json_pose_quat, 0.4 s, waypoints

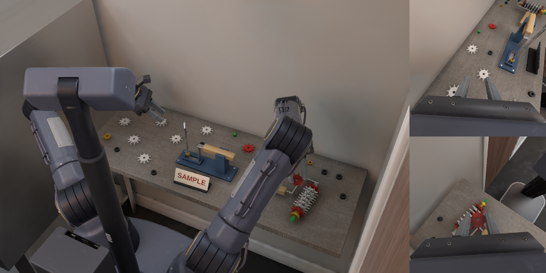R 473 -288 144, -38 -35 -86, -66 75 -2, 33. L 588 285 104, 25 -62 -74, -92 -38 1, 36. Base. Camera -430 -478 1192, 63 36 -69, 46 -89 -4
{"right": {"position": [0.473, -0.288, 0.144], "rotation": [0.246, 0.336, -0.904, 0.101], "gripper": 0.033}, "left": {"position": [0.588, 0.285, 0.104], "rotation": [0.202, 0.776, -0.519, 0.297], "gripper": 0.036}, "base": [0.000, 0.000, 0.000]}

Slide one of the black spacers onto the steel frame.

{"right": {"position": [0.480, -0.184, 0.194], "rotation": [0.185, 0.556, -0.799, 0.136], "gripper": 0.000}, "left": {"position": [0.655, 0.372, 0.097], "rotation": [0.118, 0.882, -0.304, 0.341]}}
